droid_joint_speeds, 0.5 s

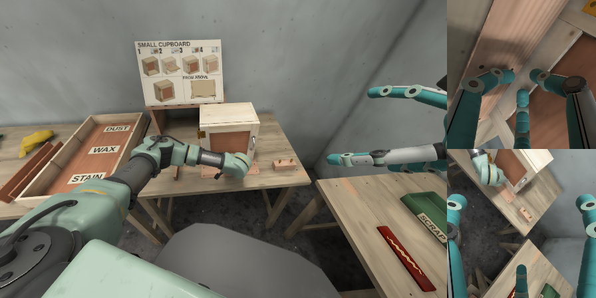R joints 91 48 -32 143 -124 121 -85, 374 -151 482, 58 46 -67, 70 -70 12, 142, tips 0 -82 147, 71 41 147, -71 41 147. L joints 66 23 -98 92 57 -103 21, 600 162 37, 59 31 -74, -7 94 33, 24, tips 0 21 147, 16 -9 147, -19 -9 147. Torso joints 407. Base. Head 19 45. Camera 103 25 664, 66 23 -71, 32 -95 0

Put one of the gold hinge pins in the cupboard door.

[0.00, 0.00, 0.00, 0.00, 0.00, 0.00, 0.00, 0.00, 0.000, 0.000, 0.000, 0.000, 0.000, 0.000, 0.000, 0.000, 0.000, 0.10, -0.12, -0.01, 0.24, 0.06, 0.02, -0.27, 0.84, 0.000, -0.004, -0.002, 0.000, 0.000, 0.000, 0.006, -0.001, -0.002, 0.000, 0.000, 0.000, 0.000, 0.00, 0.00]
